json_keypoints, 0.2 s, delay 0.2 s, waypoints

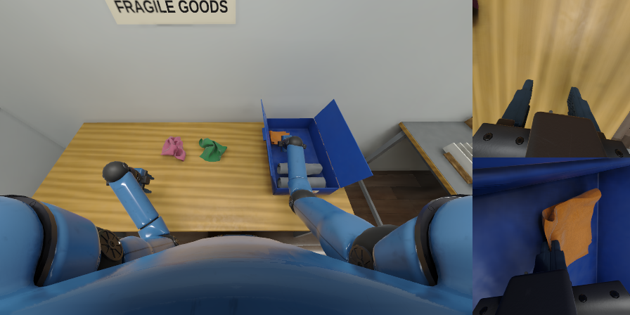R 703 -288 28, 60 0 -80, 80 1 60, 3. L 393 423 112, 18 0 -98, -98 0 -18, 54. Base. Head 0 58. Camera 99 0 830, 53 0 -85, 0 -100 0
{"right": {"points": [631.4, -288.0, 124.6, 693.6, -288.3, 21.3, 712.2, -288.2, 35.1]}, "left": {"points": [371.2, 423.4, 229.6, 356.1, 423.0, 104.9, 429.1, 422.9, 118.1]}, "base": [0.0, 0.0, 0.000], "head": [-0.001, 1.011]}

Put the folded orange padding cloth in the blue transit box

{"right": {"points": [626.7, -289.4, 122.5, 689.8, -289.7, 20.0, 705.9, -289.5, 31.9]}, "left": {"points": [372.1, 423.1, 230.0, 356.4, 422.8, 105.4, 429.4, 422.7, 118.3]}, "base": [0.1, 0.4, 0.000]}
